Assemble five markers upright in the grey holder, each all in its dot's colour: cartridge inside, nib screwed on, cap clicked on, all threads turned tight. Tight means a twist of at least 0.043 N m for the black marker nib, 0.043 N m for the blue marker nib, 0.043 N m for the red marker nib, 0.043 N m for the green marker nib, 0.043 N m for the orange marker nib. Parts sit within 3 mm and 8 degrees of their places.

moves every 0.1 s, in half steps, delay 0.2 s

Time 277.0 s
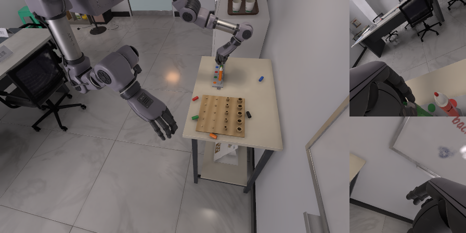C550 R473622345500600500587500451096t515488623i526605624m505606625r484606622l460602603e395612399 L555678502500600500599500514008t515464625i522440625m505441625r488457556l472461551e508598504

L497500503500420500500t500506500i501494500m500494500r500501501l500500501
L497502503500398500500i501494500m500494500r500501505l500501504
L499500503500384500500i500497500r500503507l500501505
L498500501498378501500m500499500r500502507l500501505
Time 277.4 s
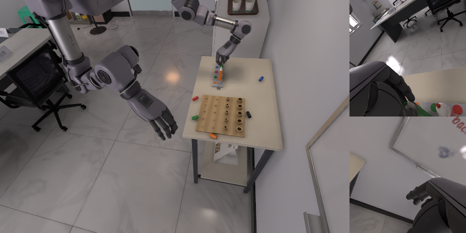C550 R474622345500600500587500451096t515488623i526605624m505606625r484606622l460602603e395612399 L555678502500600501584499554015t515467625i522437625m505438625r488458557l472461551e503598517

L496500500497378499500i500502500m500501500r500501505l500501505
L496500500497378499500r500500503
L495498498497380499500r500500502
L497498497499386498500l500500501
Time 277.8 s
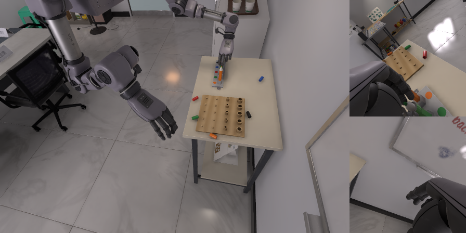C550 R474622345500600500587500451096t515488623i526605624m505606625r484606622l460602603e395612399 L554678502499600502513498599020t515470625i522436625m505435625r489460564l473462558e486597539

L499500496499392496500
L500500496499398496500
L500500496499400496500
L500498496501402497500
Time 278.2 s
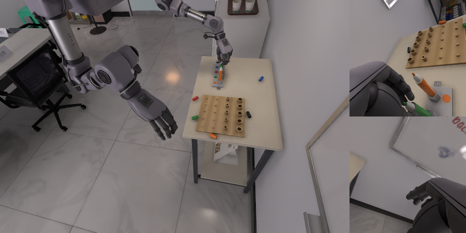C550 R473622345500600500587500451096t515488623i526605624m505606625r484606622l460602603e395612399 L554678502498600501446498584019t515470625i522436625m505436625r489460566l473463559e473597545

L499500496501400497500
L500500496501396497500
L503500497503386497500
L503500497504382499500
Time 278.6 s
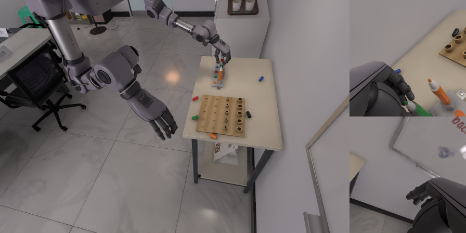C550 R473622345500600500587500451096t515488623i526605624m505606625r484606622l460602603e396612399 L554678502498600499402499519019t515470625i522436625m505436625r489460566l473463559e457606530

L503498497504376499500
L504498499504380499500
L504498499502378499500
L504498499502376499500
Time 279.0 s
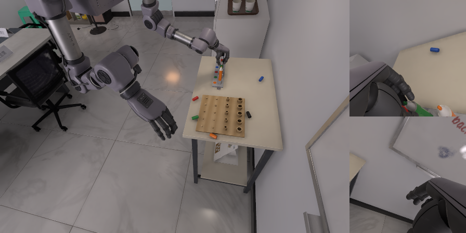C550 R473622345500600500587500451096t515488623i526605624m505606625r484606622l460602603e396612399 L554678501499600499420499439019t515470625i522436625m505436625r489460566l473463559e460612510

L504498499503380501500
L503500501503380503500
L503498501503376503500
L503496501503386501500
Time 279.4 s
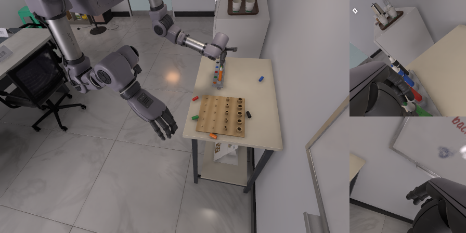C550 R473622345500600500587500451096t515488623i526605624m505606625r484606622l460602603e395612399 L555678501501600499497499400019t515470625i522436625m505436625r489460566l473463559e480610496

L501496502501400502500
L499498503501430504500
L499498503501464502500
hold
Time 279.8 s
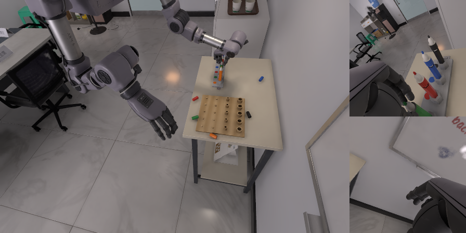C550 R474622345500600500587500451096t515488623i526605624m505606625r484606622l460602603e395612399 L555678501501600500566499425019t515470625i522436625m505436625r489460566l473463559e497604493

hold
L500500500
Lt500498500m500501500
L500500500500502500500t500494500i500504500m500504500
